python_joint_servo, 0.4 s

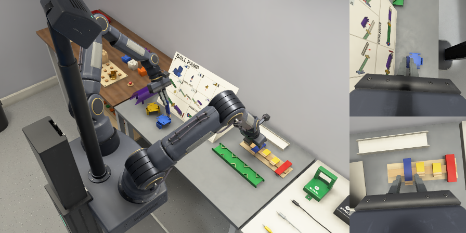R joints 5 53 -5 85 138 -15 26, 636 -255 875, 45 1 -89, 0 -100 -1, 36. L joints 28 39 18 102 1 43 76, 458 187 929, 0 -54 -84, -100 1 0, 7. Torso joints 577. Base. Camera -272 -768 2015, 45 55 -70, 77 -64 -1
right.servo_j([0.092, 0.929, -0.084, 1.490, 2.412, -0.263, 0.458])
right.gripper.move(0.036)
left.servo_j([0.486, 0.688, 0.317, 1.780, 0.015, 0.750, 1.319])
left.gripper.move(0.007)
torso.move(0.577)
base.move(0.000, 0.000, 0.000)

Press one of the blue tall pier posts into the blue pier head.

right.servo_j([0.081, 0.961, -0.110, 1.473, 2.419, -0.242, 0.460])
left.servo_j([0.485, 0.686, 0.316, 1.780, 0.016, 0.751, 1.322])
left.gripper.move(0.000)
